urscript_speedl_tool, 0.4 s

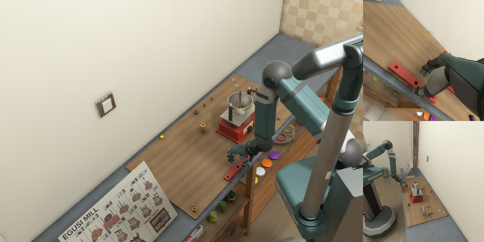R 151 1327 1019, 0 100 0, -73 1 68, 42, tips 15 18 125, 24 75 125, 7 76 125. Base. Camera 1378, -6 71 70, 100 8 0

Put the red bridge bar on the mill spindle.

speedl(in_tool([0.000, 0.002, 0.053, -0.02, 0.01, 0.00]), a=5)
rq_move(143)
set_thumb([0.000, 0.000, 0.000])
set_index([0.000, 0.000, 0.000])
set_middle([0.000, 0.000, 0.000])
set_base([0.000, 0.000, 0.000])
